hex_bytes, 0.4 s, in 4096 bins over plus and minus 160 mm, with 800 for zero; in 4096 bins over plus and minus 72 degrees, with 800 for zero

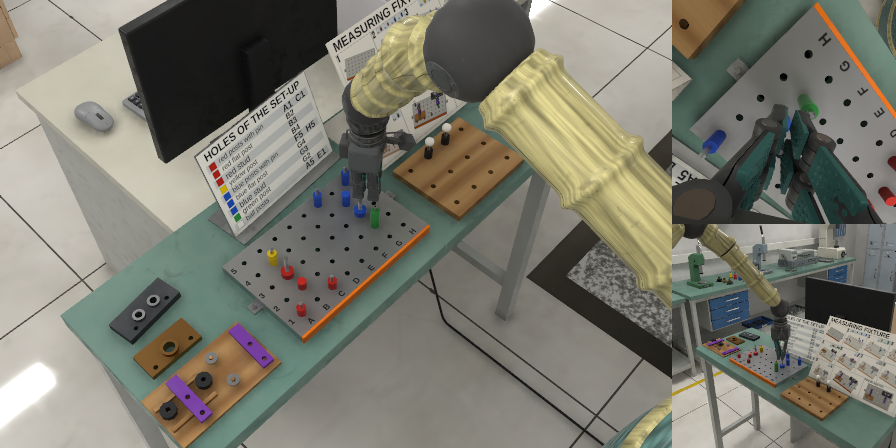R 30 1110 941, 0 100 0, -23 0 -97, 6. Camera 1212, -2 79 61, 100 3 0

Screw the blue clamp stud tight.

7FF7FC8018038017FBD14
